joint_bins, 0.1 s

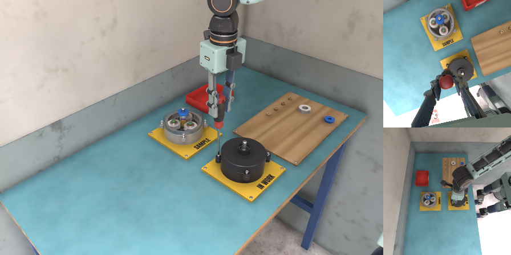R joints 2 31 25 86 -14 66 34, 549 141 1094, 1 -1 -100, -15 -99 0, 32. Torso joints 417. Base. Camera 83 720 1583, 56 -57 -60, -72 -70 -1

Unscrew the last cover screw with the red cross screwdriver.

133 130 136 128 123 130 88 0 128 128 128 128
